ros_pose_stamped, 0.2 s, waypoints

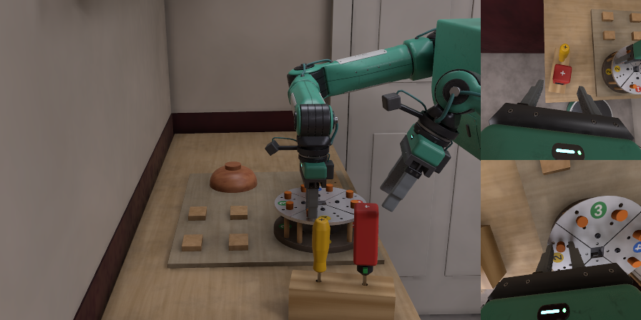R 518 136 106, 1 0 -100, -6 -100 0, 31. L 435 415 252, 47 -12 -87, -25 -97 0, 70. Base. Camera 743 1322 635, -5 -95 -32, -100 6 -2
right_pose: {position: {x: 0.5182, y: 0.1365, z: 0.1059}, orientation: {x: -1.000, y: 0.030, z: -0.004, w: 0.001}}
right_gripper: {position: 0.0307}
left_pose: {position: {x: 0.4350, y: 0.4147, z: 0.2521}, orientation: {x: 0.960, y: -0.124, z: 0.249, w: 0.031}}
left_gripper: {position: 0.0699}
base: {forward: 0.0000, left: 0.0000, turn_left: 0.000}

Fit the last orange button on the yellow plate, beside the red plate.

right_pose: {position: {x: 0.5155, y: 0.1297, z: 0.1277}, orientation: {x: -1.000, y: 0.030, z: -0.004, w: 0.002}}
left_pose: {position: {x: 0.4349, y: 0.4148, z: 0.2520}, orientation: {x: 0.960, y: -0.123, z: 0.249, w: 0.031}}
left_gripper: {position: 0.0704}
